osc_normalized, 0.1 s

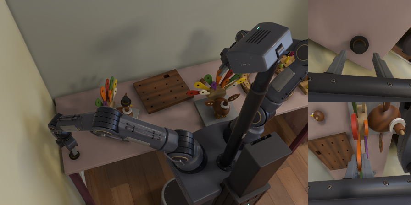R 352 -182 263, 6 37 -93, -99 15 -1, 8. L 367 634 75, 0 0 -100, -94 -35 0, 56. Base. Camera -413 538 1318, 55 -25 -79, -42 -91 0

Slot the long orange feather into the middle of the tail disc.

[0.000, 0.000, 0.000, 0.000, 0.000, 0.000, 0.63, 0.000, 0.000, 0.000, 0.000, 0.000, 0.000, -0.01, 0.000, 0.000, 0.000]
